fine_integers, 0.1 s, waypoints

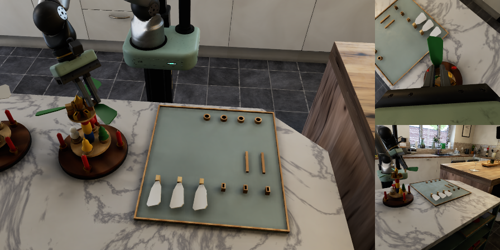R 671 -21 1112, 32 38 -87, 77 -64 0, 11. Base. Camera 1302 287 1699, -69 -6 -72, -9 100 0
67055,-2128,111225,-25686,-12147,-6880,1077,0,0,0

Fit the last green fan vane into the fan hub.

66433,-4898,111351,-25270,-12770,-6770,47,-1,-7,0
